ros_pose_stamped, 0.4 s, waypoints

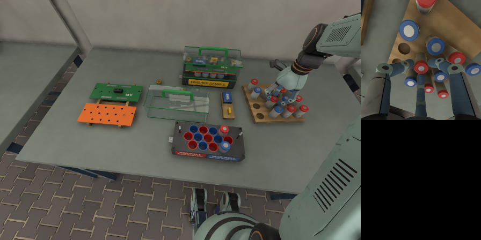R 490 -141 930, -1 -1 -100, 15 -99 1, 35, tips 0 -25 146, 22 13 147, -22 13 147. Base. Camera 45 218 1417, 50 6 -86, 12 -99 0
pose: {position: {x: 0.4901, y: -0.1411, z: 0.9299}, orientation: {x: 0.997, y: 0.076, z: -0.003, w: 0.003}}
gripper: {position: 0.0352}
thumb: {thumb_x: 0.0000, thumb_y: -0.0253, thumb_z: 0.1464}
index: {index_x: 0.0225, index_y: 0.0131, index_z: 0.1468}
middle: {middle_x: -0.0221, middle_y: 0.0127, middle_z: 0.1467}
base: {forward: 0.0000, left: 0.0000, turn_left: 0.000}

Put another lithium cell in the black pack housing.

pose: {position: {x: 0.4901, y: -0.1411, z: 0.9239}, orientation: {x: 0.997, y: 0.076, z: -0.003, w: 0.003}}
gripper: {position: 0.0126}
thumb: {thumb_x: 0.0000, thumb_y: -0.0145, thumb_z: 0.1433}
index: {index_x: 0.0083, index_y: 0.0048, index_z: 0.1414}
middle: {middle_x: -0.0079, middle_y: 0.0048, middle_z: 0.1413}
